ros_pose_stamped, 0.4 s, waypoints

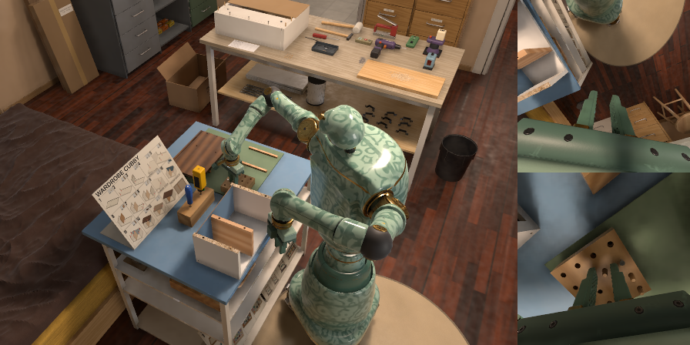R 333 -473 57, -1 2 -100, 27 -96 -2, 22. L 432 154 354, 3 1 -100, 2 100 1, 22. Base. Camera 899 946 1562, -32 -65 -69, -90 44 0
right_pose: {position: {x: 0.3330, y: -0.4733, z: 0.0570}, orientation: {x: -0.991, y: -0.135, z: 0.003, w: 0.009}}
right_gripper: {position: 0.0220}
left_pose: {position: {x: 0.4317, y: 0.1539, z: 0.3538}, orientation: {x: 0.010, y: 1.000, z: 0.006, w: 0.014}}
left_gripper: {position: 0.0218}
base: {forward: 0.0000, left: 0.0000, turn_left: 0.000}

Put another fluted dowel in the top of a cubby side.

right_pose: {position: {x: 0.3334, y: -0.4735, z: 0.0578}, orientation: {x: -0.991, y: -0.134, z: 0.003, w: 0.009}}
right_gripper: {position: 0.0000}
left_pose: {position: {x: 0.4319, y: 0.1541, z: 0.3536}, orientation: {x: 0.010, y: 1.000, z: 0.005, w: 0.013}}
base: {forward: 0.0001, left: 0.0001, turn_left: 0.000}
